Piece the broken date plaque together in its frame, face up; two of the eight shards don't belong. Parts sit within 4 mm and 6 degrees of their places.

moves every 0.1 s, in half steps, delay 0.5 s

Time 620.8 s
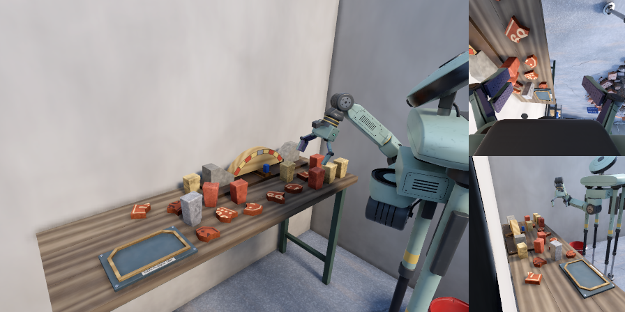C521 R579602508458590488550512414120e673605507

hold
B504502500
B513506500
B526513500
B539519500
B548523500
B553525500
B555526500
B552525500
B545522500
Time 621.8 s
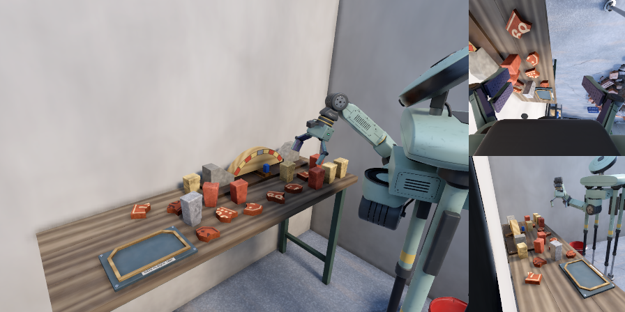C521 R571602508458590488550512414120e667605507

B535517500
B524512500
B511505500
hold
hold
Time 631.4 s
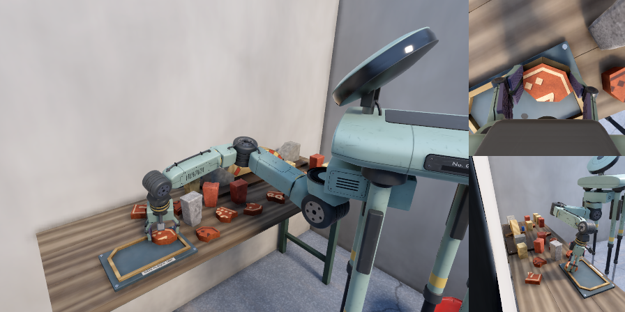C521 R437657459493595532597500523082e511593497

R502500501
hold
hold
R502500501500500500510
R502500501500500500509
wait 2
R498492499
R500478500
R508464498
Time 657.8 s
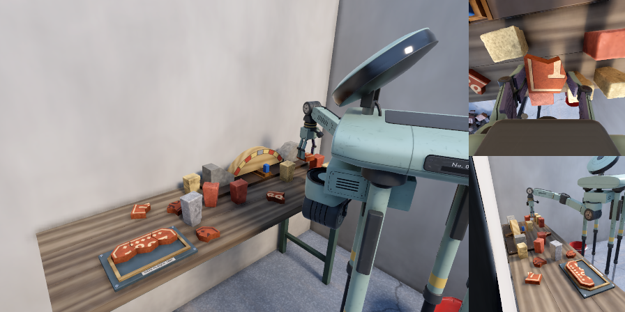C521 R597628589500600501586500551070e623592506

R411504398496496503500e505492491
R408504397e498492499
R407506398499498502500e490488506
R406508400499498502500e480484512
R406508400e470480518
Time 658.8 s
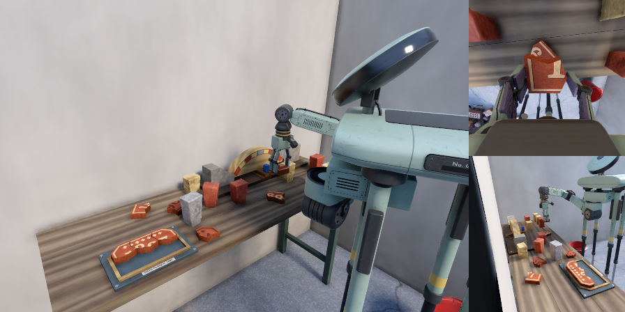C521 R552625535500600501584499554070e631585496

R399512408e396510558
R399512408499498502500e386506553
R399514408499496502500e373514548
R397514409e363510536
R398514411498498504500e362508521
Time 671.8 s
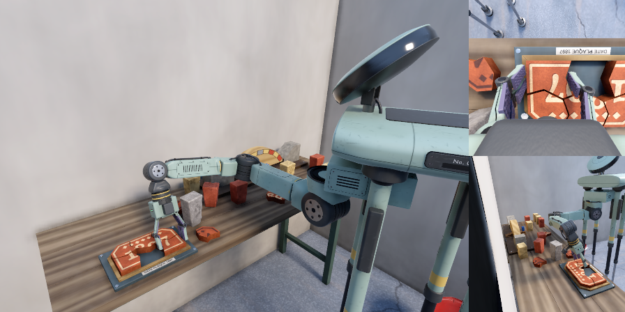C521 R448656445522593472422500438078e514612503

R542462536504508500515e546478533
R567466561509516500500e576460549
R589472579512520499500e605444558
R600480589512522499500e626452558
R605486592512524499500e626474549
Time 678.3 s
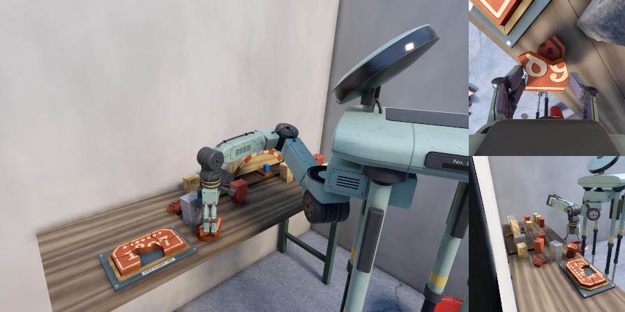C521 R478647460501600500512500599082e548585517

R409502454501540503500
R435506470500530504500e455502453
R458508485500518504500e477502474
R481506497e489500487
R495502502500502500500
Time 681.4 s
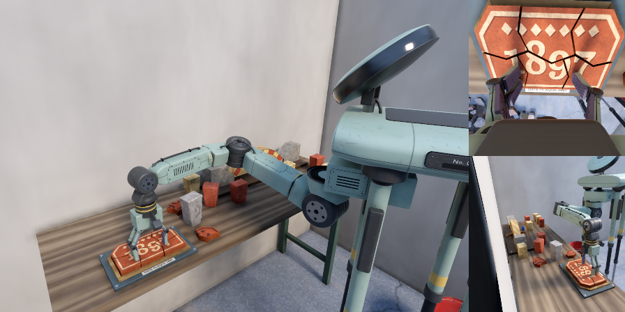C521 R433653433499600500577501564091e504590490

R545454501500500516500e537506529
R527474501501500512500
R516488500
hold
hold
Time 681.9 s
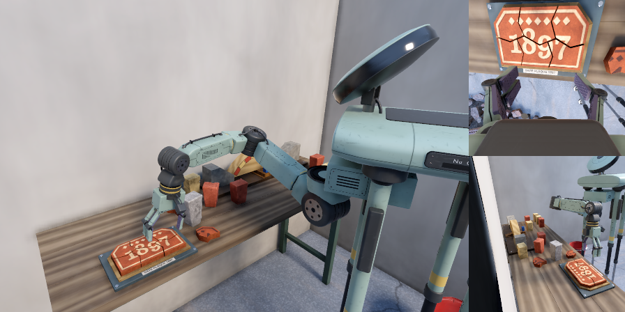C521 R447635433478598500575517564102e519583501

hold
hold
hold
hold
hold
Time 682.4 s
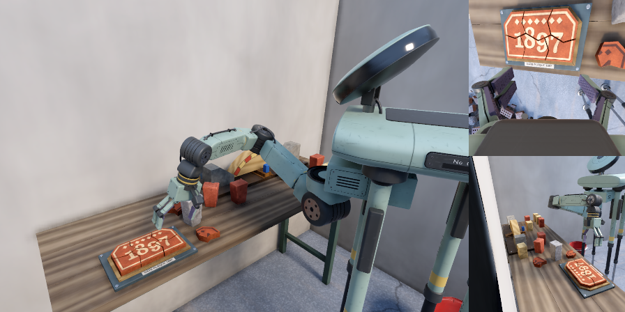C521 R454628433469595500573524564110e526583506

hold
hold
hold
hold
hold
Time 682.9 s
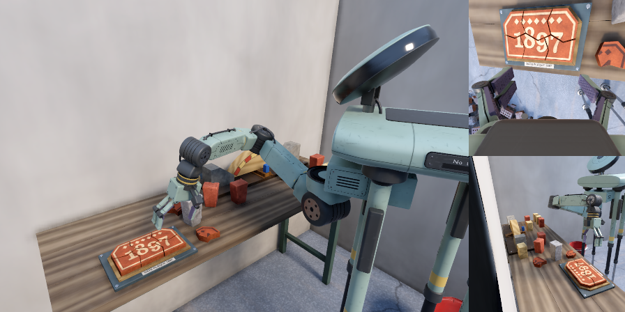C521 R454628433469595500573524564110e525583506

hold
hold
hold
hold
hold
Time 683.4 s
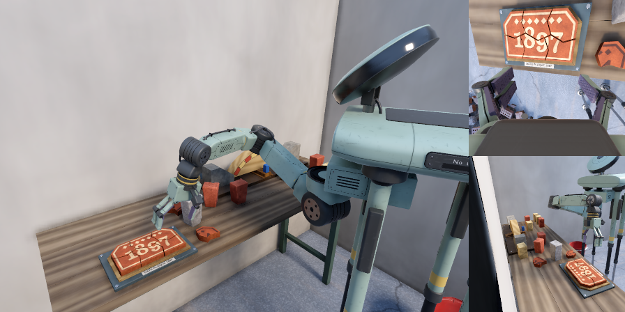C521 R454628433469595500573524564110e525583506

done
